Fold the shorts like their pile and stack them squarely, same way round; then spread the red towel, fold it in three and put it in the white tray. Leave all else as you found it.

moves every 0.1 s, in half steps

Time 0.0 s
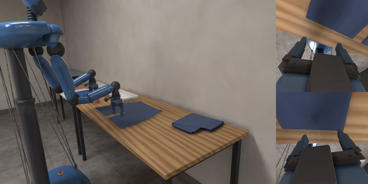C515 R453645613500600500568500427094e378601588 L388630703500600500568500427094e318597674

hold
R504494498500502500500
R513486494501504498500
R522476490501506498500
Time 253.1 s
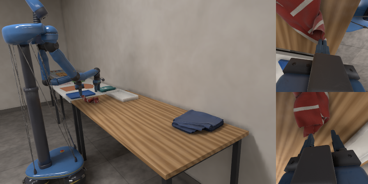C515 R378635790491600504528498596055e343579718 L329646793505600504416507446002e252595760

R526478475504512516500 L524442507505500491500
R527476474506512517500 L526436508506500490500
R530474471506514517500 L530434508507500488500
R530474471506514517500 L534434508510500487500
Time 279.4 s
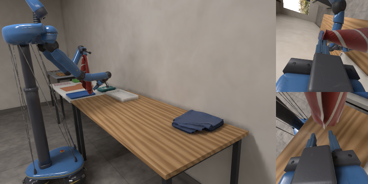C515 R373626775428567516522500598040e357576711 L357533789542530415474594521002e296576802

R489502496
hold
hold
hold
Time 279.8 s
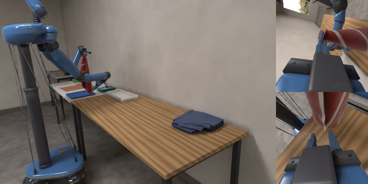C515 R371626774427567516522500598040e356578710 L357533789542530415474594521002e296576802

hold
hold
hold
hold
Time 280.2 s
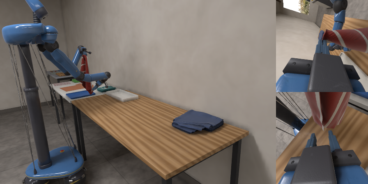C515 R371626774427567516522500598040e356578710 L357533789542530415474594521002e296576802

hold
hold
R498500499
R493502500
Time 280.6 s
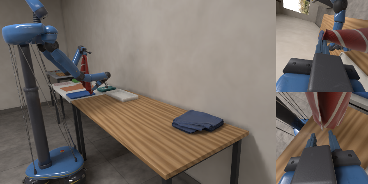C515 R371627774427567516522500598040e356578710 L357533789542530415474594521002e296576802

R487502502
R484504504
R481504505
R476504505
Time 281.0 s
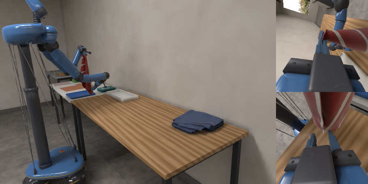C515 R367628775428567516522500598040e354579710 L357533789542530415474594521002e296576802

R476506505
R476506505
R479504504
R482504503
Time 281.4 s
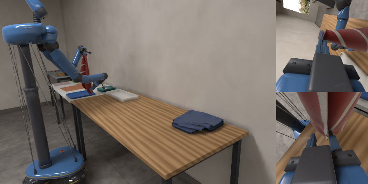C515 R362629776428567516522500598040e351581709 L357533789542530415474594521002e296576802

R487504502
R493502500
hold
hold
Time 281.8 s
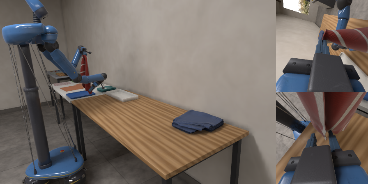C515 R361629776427567516522500598040e350581708 L357533789542530415474594521002e296576802

hold
hold
hold
hold
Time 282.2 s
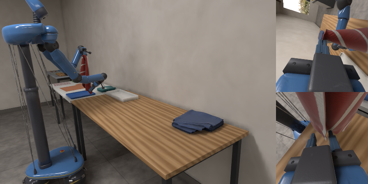C515 R361629776427567516522500598040e350581708 L357533789542530415474594521002e296576802

hold
hold
R500500500500500500460
hold
hold
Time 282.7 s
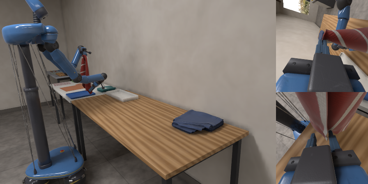C515 R361629776427567516522500598040e350581708 L357533789542530415474594521002e296576802

hold
hold
hold
hold
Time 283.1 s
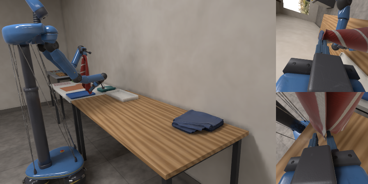C515 R361629776427567516522500598022e350581708 L357533789542530415474594521002e296576802

hold
hold
hold
hold
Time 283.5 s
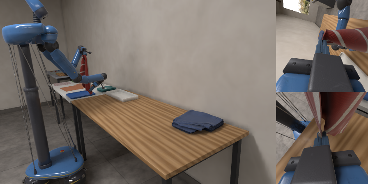C515 R361629776427567516522500598004e350581708 L357533789542530415474594521002e296576802

hold
hold
hold
hold
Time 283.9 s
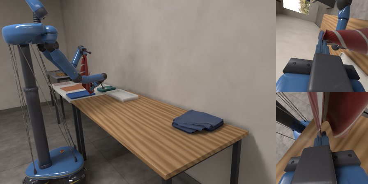C515 R361629776427567516522500598005e350581709 L357533789542531415474594521002e296576802

hold
hold
hold
hold
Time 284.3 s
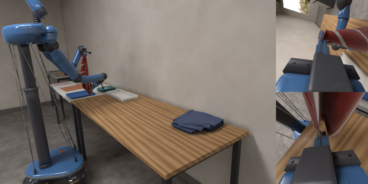C515 R361629776427567516522500598005e350581709 L357533789542530415474594521002e296576802

hold
hold
hold
hold
